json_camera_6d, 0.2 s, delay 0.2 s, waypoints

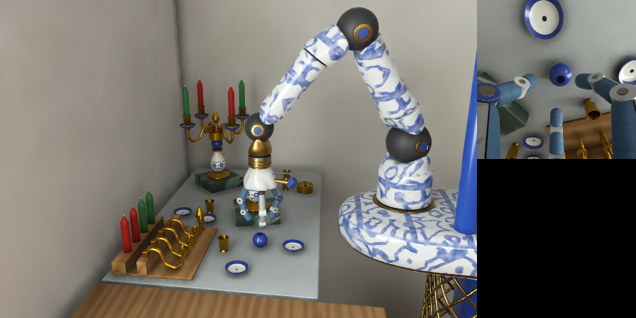R 60 159 1183, 3 95 30, -85 18 -49, 54, tips 0 -35 147, 30 18 147, -31 18 146. Base. Camera 1395, -3 -95 -30
{"arm": {"position": [0.060, 0.159, 1.183], "rotation": [0.527, 0.238, -0.816, -0.849, 0.185, -0.495], "gripper": 0.054, "thumb": [0.000, -0.035, 0.147], "index": [0.030, 0.018, 0.147], "middle": [-0.031, 0.018, 0.146]}, "base": [0.000, 0.000, 0.000]}

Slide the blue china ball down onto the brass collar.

{"arm": {"position": [0.061, 0.165, 1.181], "rotation": [0.526, 0.236, -0.817, -0.850, 0.180, -0.495], "gripper": 0.055, "thumb": [0.000, -0.035, 0.147], "index": [0.030, 0.017, 0.147], "middle": [-0.031, 0.018, 0.147]}, "base": [0.000, 0.000, 0.000]}
